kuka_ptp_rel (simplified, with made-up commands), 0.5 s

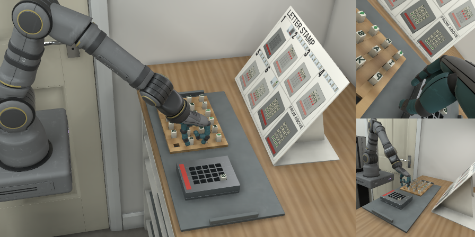R joints -1 14 -21 115 44 21 -53, 508 -101 71, 0 0 -100, 100 -2 0, 18, tips 13 18 104, 13 61 106, 5 37 62. Torso joints 534. Base. Camera 232 -1017 913, 19 76 -63, 98 -22 3

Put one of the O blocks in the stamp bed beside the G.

PTP_REL {A1 -11.95, A2 -5.92, A3 -1.46, A4 9.79, A5 -13.52, A6 -8.07, A7 18.85}
GRIP(17.9)
